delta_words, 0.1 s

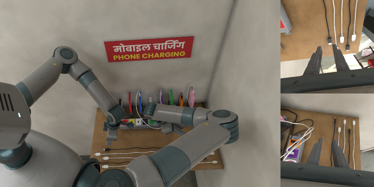R 172 983 569, 62 78 4, 2 3 -100, 28. L -227 1006 536, -28 96 1, 3 2 -100, 32. Base. Camera 1962, -4 76 65, 100 6 0

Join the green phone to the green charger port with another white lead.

R right 48 down 39 near 26 tipright 12 L left 38 down 26 near 23 tipnear 1 tipleft 12 B500500500
